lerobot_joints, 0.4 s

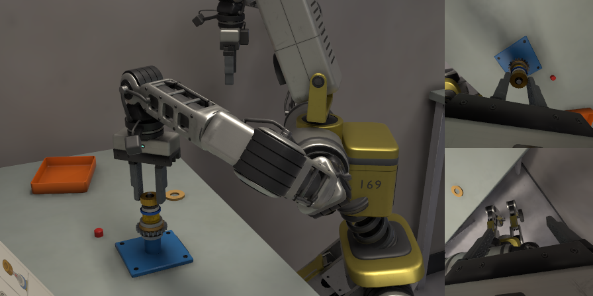R joints 1 136 47 109 -29 105 -132, 250 -220 230, 0 0 -100, 0 -100 0, 110. L joints 150 55 -124 105 125 -100 118, 369 275 129, 0 0 -100, 96 -26 0, 35. Torso joints 221. Base. Camera 159 1212 607, 7 -92 -38, -100 -8 -1
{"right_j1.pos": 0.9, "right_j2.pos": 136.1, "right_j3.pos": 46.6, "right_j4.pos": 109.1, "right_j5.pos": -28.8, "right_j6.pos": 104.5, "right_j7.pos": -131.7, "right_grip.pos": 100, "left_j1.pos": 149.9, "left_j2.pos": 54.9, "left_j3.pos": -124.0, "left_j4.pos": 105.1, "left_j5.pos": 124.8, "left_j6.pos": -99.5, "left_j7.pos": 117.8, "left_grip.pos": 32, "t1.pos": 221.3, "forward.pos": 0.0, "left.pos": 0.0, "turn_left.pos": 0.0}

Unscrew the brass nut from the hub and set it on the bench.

{"right_j1.pos": 0.9, "right_j2.pos": 136.0, "right_j3.pos": 46.6, "right_j4.pos": 109.2, "right_j5.pos": -28.8, "right_j6.pos": 104.5, "right_j7.pos": -131.7, "right_grip.pos": 100, "left_j1.pos": 152.1, "left_j2.pos": 54.0, "left_j3.pos": -126.7, "left_j4.pos": 105.0, "left_j5.pos": 125.8, "left_j6.pos": -98.5, "left_j7.pos": 162.4, "left_grip.pos": 0, "t1.pos": 221.4, "forward.pos": 0.0, "left.pos": 0.0, "turn_left.pos": 0.0}
